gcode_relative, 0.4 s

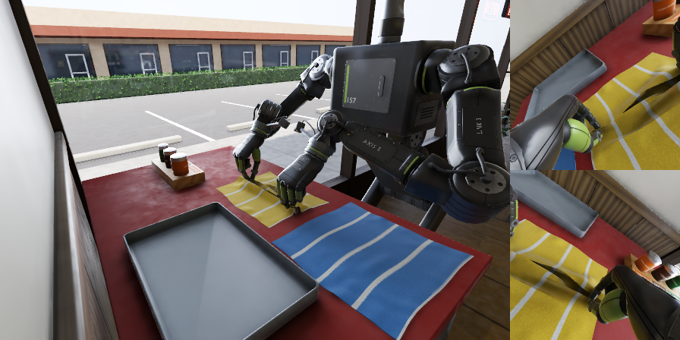R 420 -156 817, -1 8 -100, 100 0 -1, 0, tips 16 39 123, 17 53 124, 7 45 63, -10 43 56, -22 42 51. L 421 50 816, -1 -9 -100, -100 0 1, 0, tips 15 -39 123, 17 -53 124, 6 -45 63, -10 -43 56, -22 -42 51. Base. Camera 793 508 1158, -47 -79 -38, -85 52 -4

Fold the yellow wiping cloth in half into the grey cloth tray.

T1 G91 G1 X10.0 Y7.8 Z65.9 A0.0 B-0.3 C0.0 S0.0
T2 G91 G1 X8.5 Y6.0 Z63.1 A0.0 B-0.3 C0.0 S0.0
